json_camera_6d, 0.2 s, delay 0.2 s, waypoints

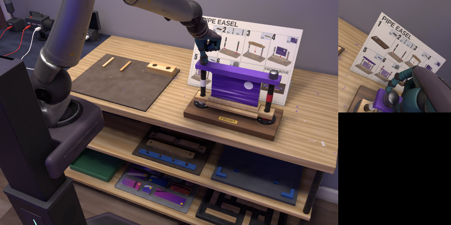R 125 -200 1204, 4 78 63, 59 -53 61, 3, tips -1 34 125, 30 59 125, 7 45 70, -10 42 61, -21 41 56. Base. Camera 847, -4 -78 -63
{"arm": {"position": [0.125, -0.200, 1.204], "rotation": [-0.803, -0.350, 0.483, 0.595, -0.526, 0.608], "gripper": 0.003, "thumb": [-0.001, 0.034, 0.125], "index": [0.030, 0.059, 0.125], "middle": [0.007, 0.045, 0.070], "ring": [-0.010, 0.042, 0.061], "little": [-0.021, 0.041, 0.056]}, "base": [0.000, 0.000, 0.000]}

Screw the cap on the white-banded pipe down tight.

{"arm": {"position": [0.125, -0.200, 1.203], "rotation": [-0.803, -0.350, 0.483, 0.595, -0.527, 0.608], "gripper": 0.000, "thumb": [0.013, 0.042, 0.123], "index": [0.023, 0.050, 0.121], "middle": [0.007, 0.045, 0.069], "ring": [-0.010, 0.042, 0.061], "little": [-0.022, 0.041, 0.055]}, "base": [0.000, 0.000, 0.000]}
